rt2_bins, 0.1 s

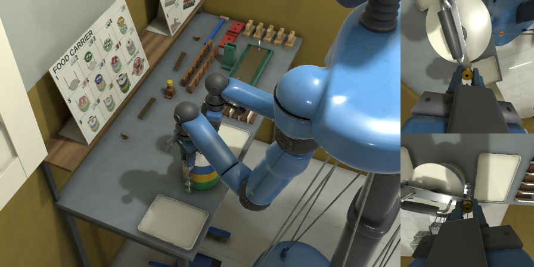R 466 -56 1001, 0 1 -100, 40 -91 0, 25. L 469 103 1000, 0 -1 -100, -91 40 0, 25. Base. Camera -155 964 2315, 37 -56 -74, -83 -56 0

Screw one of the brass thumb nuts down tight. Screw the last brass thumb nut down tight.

0 128 128 128 128 128 84 200 128 128 128 128 129 83 200 128 128 128
